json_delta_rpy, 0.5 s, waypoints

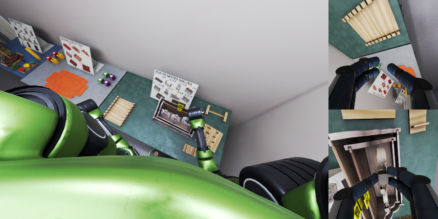R 422 -114 218, -4 6 -100, -95 31 6, 12, tips 0 -15 144, 12 14 146, -12 13 147. L 302 573 317, 45 30 -84, -68 73 -11, 14, tips 0 16 145, 12 -16 147, -12 -15 147. Base. Camera 92 14 1021, 41 9 -91, 21 -98 0

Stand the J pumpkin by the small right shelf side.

{"right": {"position": {"x": 1.9, "y": -2.7, "z": -18.1}, "rotation": {"roll": -3.0, "pitch": -0.3, "yaw": 3.0}, "grip": 0.00, "thumb": {"thumb_x": 0.0, "thumb_y": 13.2, "thumb_z": -5.2}, "index": {"index_x": 0.0, "index_y": -12.8, "index_z": -4.9}, "middle": {"middle_x": 0.0, "middle_y": -13.7, "middle_z": -5.3}}, "left": {"position": {"x": -0.2, "y": -0.2, "z": 0.1}, "rotation": {"roll": 0.0, "pitch": -0.1, "yaw": 0.0}, "grip": 0.12, "thumb": {"thumb_x": 0.0, "thumb_y": -0.3, "thumb_z": 0.0}, "middle": {"middle_x": 0.0, "middle_y": -0.3, "middle_z": 0.5}}, "base": {"forward": -0.1, "left": 0.1, "turn_left": 0.0}}
